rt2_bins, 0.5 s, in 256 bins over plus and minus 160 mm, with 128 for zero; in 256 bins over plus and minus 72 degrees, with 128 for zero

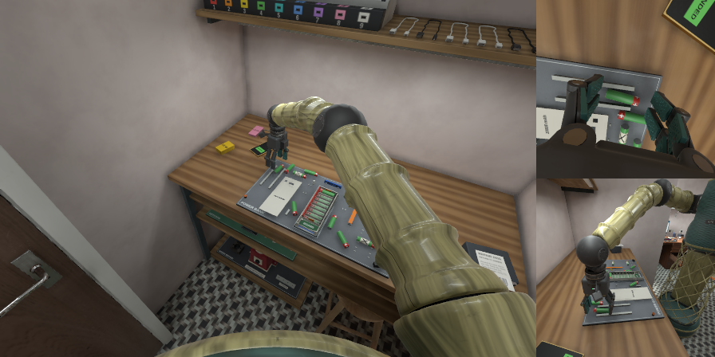R 1019 -108 62, 0 0 -100, 73 -68 0, 78. Base. Camera 133 -6 796, 72 -5 -69, -7 -100 0

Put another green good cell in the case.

0 128 128 125 128 128 128 78 128 128 128
